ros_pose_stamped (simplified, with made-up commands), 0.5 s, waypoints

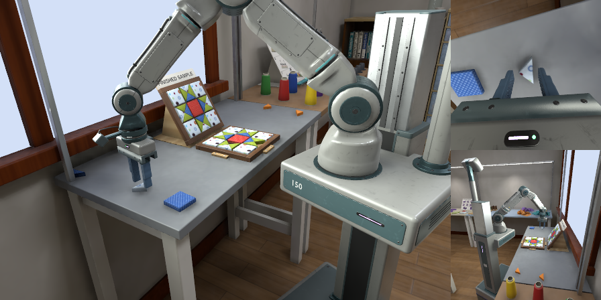R 465 -353 872, 0 1 -100, 15 -99 -1, 43. Base. Camera 760 398 1300, -56 -72 -41, -78 63 -4
pose: {position: {x: 0.4649, y: -0.3535, z: 0.8717}, orientation: {x: -0.997, y: -0.075, z: 0.000, w: 0.003}}
gripper: {position: 0.0430}
base: {forward: 0.0000, left: 0.0000, turn_left: 0.000}

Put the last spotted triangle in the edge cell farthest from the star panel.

pose: {position: {x: 0.4640, y: -0.3534, z: 0.8619}, orientation: {x: -0.997, y: -0.075, z: 0.000, w: 0.003}}
gripper: {position: 0.0002}
base: {forward: 0.0001, left: 0.0000, turn_left: 0.000}
